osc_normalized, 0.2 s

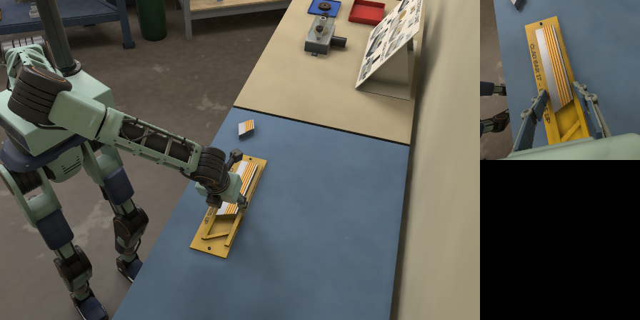R 543 181 901, -14 38 -91, 92 39 1, 62. Camera 1077 -382 1852, -47 53 -71, 74 67 1

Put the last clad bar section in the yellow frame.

[-0.001, 0.001, 0.022, -0.004, 0.000, 0.001, 0.00]
